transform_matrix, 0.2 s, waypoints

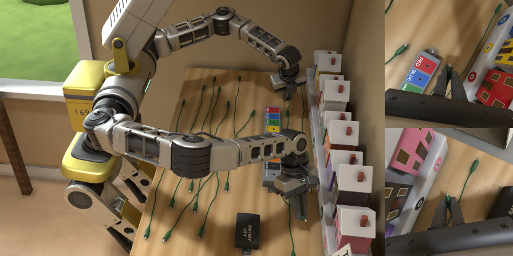R 575 -263 56, 21 -27 -94, -79 -62 0, 11. L 551 257 85, 9 34 -93, 93 30 20, 11. Base. Camera 417 -1077 951, -12 78 -61, 99 14 -2
right matrix: 0.581 -0.786 0.211 0.575 -0.739 -0.618 -0.270 -0.263 0.342 0.001 -0.940 0.056; gripper: 0.011
left matrix: -0.346 0.934 0.092 0.551 0.891 0.297 0.343 0.257 0.293 0.200 -0.935 0.085; gripper: 0.011
base: 0.000 0.000 0.000

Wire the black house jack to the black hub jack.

right matrix: 0.760 -0.589 0.276 0.573 -0.554 -0.808 -0.201 -0.261 0.341 0.000 -0.940 0.080; gripper: 0.000
left matrix: -0.553 0.795 0.250 0.523 0.831 0.549 0.089 0.156 -0.067 0.257 -0.964 0.104; gripper: 0.000
